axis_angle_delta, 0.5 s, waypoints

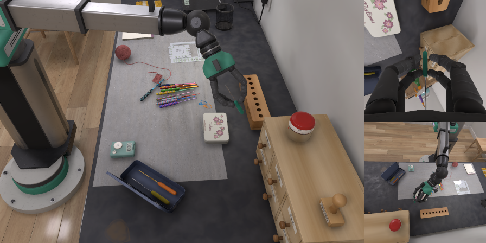R 401 974 171, 58 42 -70, -10 89 45, 15, tips 18 -15 147, 18 16 147, -18 12 144, -18 -12 144. Camera 1056 800 801, -68 2 -73, 5 100 -3

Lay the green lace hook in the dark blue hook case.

position: 6.0 -8.5 0.4; rotation: 0.63 0.45 -0.63 34.5; gripper: 1.4; thumb: 0.0 0.0 0.0; index: 0.0 -0.1 0.0; middle: 0.0 -0.4 -0.1; ring: 0.0 0.4 -0.1
